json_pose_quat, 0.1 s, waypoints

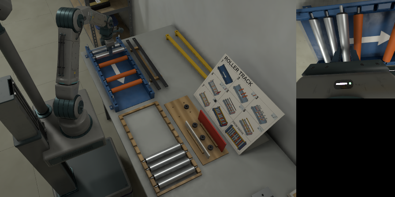R 386 405 885, 0 0 -100, 2 -100 0, 27. Base. Camera 110 -785 1967, 25 56 -79, 91 -41 0
{"arm": {"position": [0.386, 0.405, 0.885], "rotation": [0.002, 1.000, 0.008, 0.002], "gripper": 0.027}, "base": [0.000, 0.000, 0.000]}

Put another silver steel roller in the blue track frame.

{"arm": {"position": [0.386, 0.405, 0.856], "rotation": [-0.001, 1.000, 0.009, -0.001], "gripper": 0.014}, "base": [0.000, 0.000, -0.001]}
